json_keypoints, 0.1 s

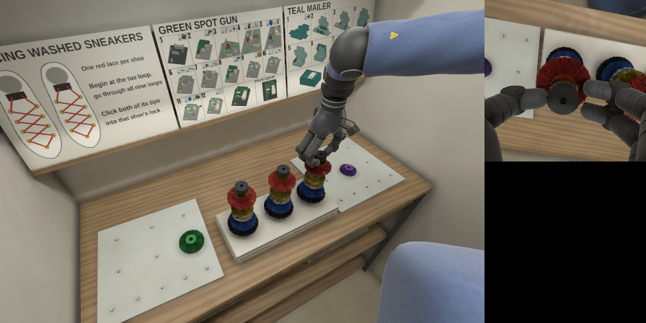R 640 0 1042, -1 -1 -100, -66 75 0, 39, tips 0 -32 158, 15 30 160, -15 30 160. Base. Camera 65 141 1542, 72 13 -68, 15 -99 -2
{"arm": {"points": [640.9, 0.6, 1162.2, 659.2, -22.3, 1042.2, 620.1, 21.9, 1042.3], "thumb": [0.0, -31.8, 158.5], "index": [15.2, 29.6, 160.0], "middle": [-15.2, 30.0, 160.1]}, "base": [0.0, 0.0, 0.000]}

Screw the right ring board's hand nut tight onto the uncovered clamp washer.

{"arm": {"points": [640.8, -1.5, 1162.7, 666.9, -13.1, 1042.5, 612.8, 10.9, 1043.0], "thumb": [0.0, -32.1, 158.4], "index": [15.2, 29.4, 159.8], "middle": [-15.2, 30.1, 160.0]}, "base": [-0.1, 0.0, 0.000]}
